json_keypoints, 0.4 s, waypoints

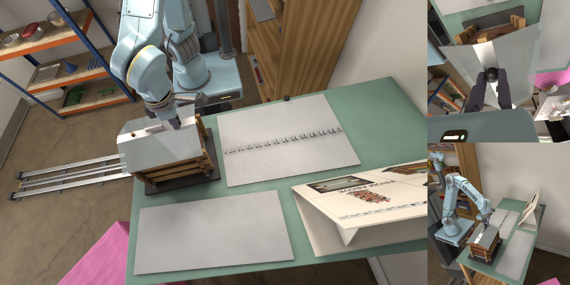R 498 -9 238, 0 -1 -100, 100 6 0, 21. Base. Camera 821 139 650, -51 -11 -86, 11 98 -19
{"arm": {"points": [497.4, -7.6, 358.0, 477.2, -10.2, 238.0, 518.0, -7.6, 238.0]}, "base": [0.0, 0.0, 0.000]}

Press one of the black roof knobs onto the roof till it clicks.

{"arm": {"points": [497.0, -7.6, 361.9, 487.3, -9.4, 241.9, 507.7, -8.1, 242.0]}, "base": [0.0, 0.1, 0.000]}
